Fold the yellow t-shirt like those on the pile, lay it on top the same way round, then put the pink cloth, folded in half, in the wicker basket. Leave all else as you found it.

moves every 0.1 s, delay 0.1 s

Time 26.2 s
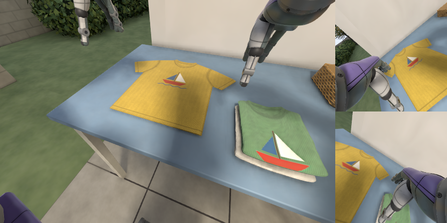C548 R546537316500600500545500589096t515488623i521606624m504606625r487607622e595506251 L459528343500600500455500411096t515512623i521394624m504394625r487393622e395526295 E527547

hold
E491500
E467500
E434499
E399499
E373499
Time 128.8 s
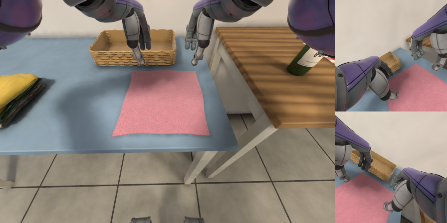C552 R516541328484598512489486598046t515517624i521577625m504577625r488577622e595529286 L485541328515598512490514401046t515484624i521423625m504423625r488423621e405523284 E500552

hold
R501505501499501499500 L498505501499499501500
R502510501 L495510501
R503516501498502498500 L493516501498498502500
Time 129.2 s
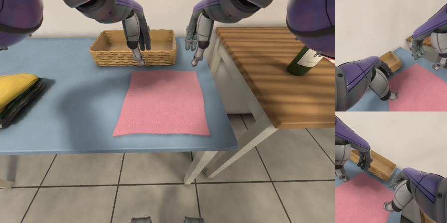C552 R517542328485598512490487599046t515517624i521577625m504577625r488577622e595529286 L485542328515598512491513401046t515484624i521423625m504423625r488423621e405524284 E500552

R504519501498502497500 L492519501498498503500
R504521502497502496500 L491521502497498504500
R505524502497503496500 L490523502497498504500
R505525502497503496500 L490525503497497504500
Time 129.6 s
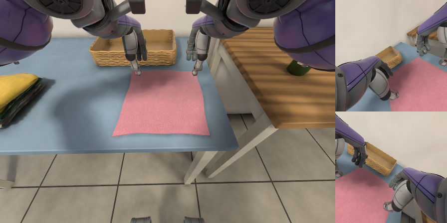C552 R518550328490599508492491599046t515517624i521577625m504577625r488577622e595532286 L481550328510599509493509401046t515484624i521423625m504423625r488423621e404527283 E500552

R505525502497503496500 L490526502497497504500
R506525502496503496500 L489525502496497503500
R505524502496503496500 L489524502496497503500e495506496
R505522502497503497500 L491522502497498503500
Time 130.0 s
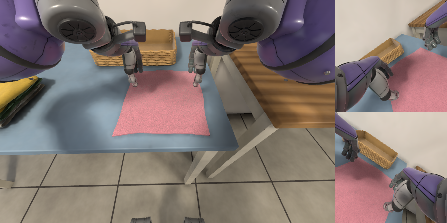C552 R521561329496600503497497600046t515517624i521577625m504577625r488577622e594537285 L476561329505600503497503400046t515484624i521423625m504423625r488423621e402531281 E500552

R504521502498503497500e501504499 L492520502498498504500
R504518502498502497500e501503499 L493517502498498503500
R503513501498501498500 L494513501498498502500
R501508500 L496508501
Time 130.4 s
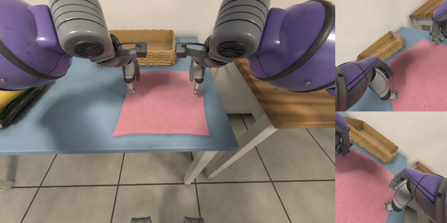C552 R523569330500600500500500600046t515517624i521577625m504577625r488577622e594539285 L473569330500600500500500400046t515484624i521423625m504423625r488423621e402534281 E500552

hold
hold
hold
R500502500 L501503500
R500505500 L501506500
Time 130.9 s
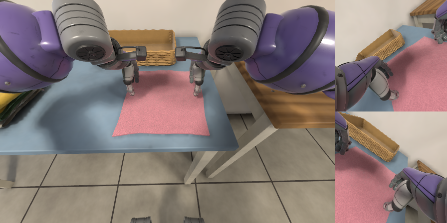C552 R523570330500600500500500600046t515517624i521577625m504577625r488577622e594539285 L473570330500600500500500400046t515484624i521423625m504423625r488423621e401534281 E500552

R500509500 L500509500
R500510500 L500510499
R500511500500501500500 L500511499
R500511500 L500511500
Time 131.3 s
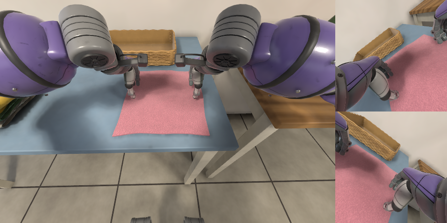C552 R523573330500600500500500600046t515517624i521577625m504577625r488577622e594541285 L473573330500600500500500400046t515484624i521423625m504423625r488423621e401536280 E500552

R500509500 L500510500
R500507500 L500507500
R500504500 L500504500
R500502500
